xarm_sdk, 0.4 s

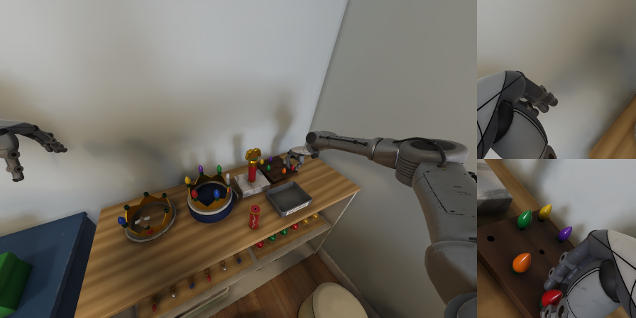R 772 -384 46, 0 0 -100, 76 65 0, 17, tips 15 31 135, 26 65 136, 7 64 136, -11 43 71. L 546 486 342, 0 0 -100, -100 0 0, 104, tips 9 10 133, 25 -112 135, 6 -113 135, -11 -113 131. Base. Camera 141 -10 611, 79 -9 -61, -12 -99 0
right.set_servo_cartesian([772.4, -384.5, 45.6, 179.9, -0.2, 130.2])
right.set_gripper_position(139)
right.move_thumb(15.3, 31.3, 134.7)
right.move_index(25.9, 64.7, 136.2)
right.move_middle(6.7, 64.2, 135.7)
right.move_ring(-10.7, 43.4, 71.1)
left.set_servo_cartesian([545.7, 485.9, 341.5, 179.9, 0.0, -90.0])
left.set_gripper_position(850)
left.move_thumb(8.8, 9.9, 133.1)
left.move_index(24.9, -112.4, 134.9)
left.move_middle(6.5, -112.6, 135.3)
left.move_ring(-11.3, -113.2, 131.3)
base.move(0.0, 0.0, 0.0)

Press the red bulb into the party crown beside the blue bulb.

right.set_servo_cartesian([774.9, -376.3, 95.3, 179.9, -0.2, 130.2])
right.set_gripper_position(0)
right.move_thumb(17.5, 53.3, 128.5)
right.move_index(23.9, 52.8, 133.0)
right.move_middle(6.8, 57.3, 132.7)
right.move_ring(-10.7, 43.4, 68.1)
left.set_servo_cartesian([545.9, 485.7, 341.6, 179.9, 0.0, -90.0])
